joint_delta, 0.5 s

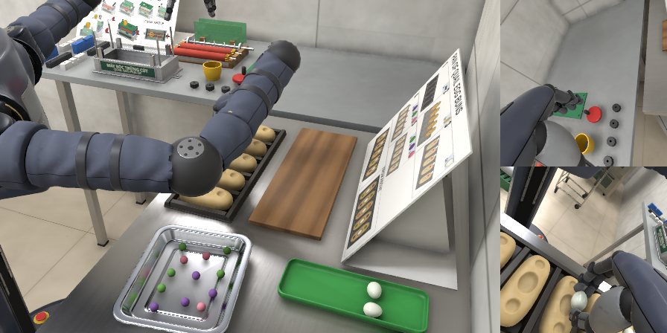R joints 85 24 -72 72 119 -103 -84, 511 -80 77, 0 1 -100, -77 64 0, 21, tips 15 28 124, 24 64 125, 6 64 125, -10 41 59, -22 40 54. L joints 105 60 -65 109 82 -99 46, 501 281 254, 0 0 -100, -100 0 0, 96, tips 15 12 123, 21 -106 124, 4 -106 125, -13 -107 122, -28 -104 102. Torso joints 628. Camera 291 -941 605, 24 79 -56, 96 -30 -1

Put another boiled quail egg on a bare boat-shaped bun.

R487487500469510484462485t500506498i499496499m500498499r500500500l500500500 L498500499501499502501500 T501
